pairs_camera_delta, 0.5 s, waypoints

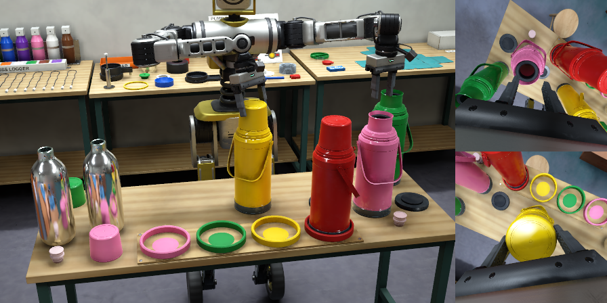R 82 -134 1811, 20 95 22, -71 30 -64, 87. L 470 -178 1746, 1 91 41, -89 20 -41, 46. Base. Camera 973, -1 -91 -41

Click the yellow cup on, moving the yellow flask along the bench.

R: position x=+10 y=-26 z=-48 rotation rx=+1.0 ry=-0.4 rz=+0.9 grip=-10 | L: position x=+0 y=+1 z=-1 rotation rx=+0.1 ry=+0.0 rz=+0.0 | base forward=+0 left=+0 turn_left=+0.0
